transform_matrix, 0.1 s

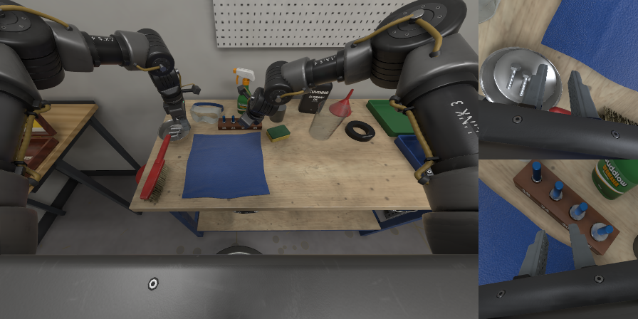R 660 -22 1001, 54 28 -80, 74 -61 28, 28. L 630 222 1003, 5 -5 -100, -97 -25 -4, 28. Base. Head 0 54. Camera 124 -1 1461, 58 0 -81, 0 -100 0
right matrix: 0.408 0.738 0.538 0.660 0.740 -0.612 0.279 -0.022 0.535 0.285 -0.795 1.001; gripper: 0.028
left matrix: 0.245 -0.968 0.050 0.630 -0.968 -0.248 -0.047 0.222 0.057 -0.037 -0.998 1.003; gripper: 0.028
base: 0.000 0.000 0.000
head: -0.001 0.951

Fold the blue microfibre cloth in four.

right matrix: 0.306 0.886 0.348 0.659 0.885 -0.400 0.237 -0.039 0.350 0.236 -0.907 0.996
left matrix: 0.076 -0.997 0.009 0.654 -0.997 -0.076 -0.008 0.200 0.009 -0.009 -1.000 0.966
head: 0.002 0.951
